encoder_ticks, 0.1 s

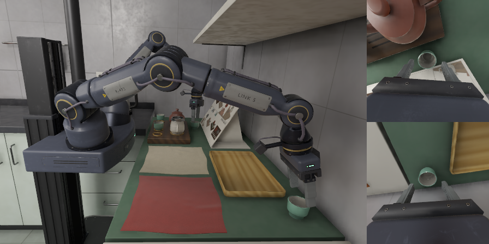R joints 17 63 1 37 -18 59 -10, 705 -404 73, 27 -1 -96, 5 100 0, 72. L joints 21 36 6 93 -30 50 -20, 487 349 67, 0 0 -100, 39 92 0, 72. Torso joints 507. Base. Camera 375 -870 386, 3 96 -27, 100 -2 4
2243,2764,2059,2474,1846,2718,1931,72,2292,2454,2122,3101,1703,2616,1822,72,507,0,0,2048

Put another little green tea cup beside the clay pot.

2243,2764,2059,2473,1846,2718,1931,72,2293,2483,2110,3109,1692,2579,1835,72,507,0,0,2048
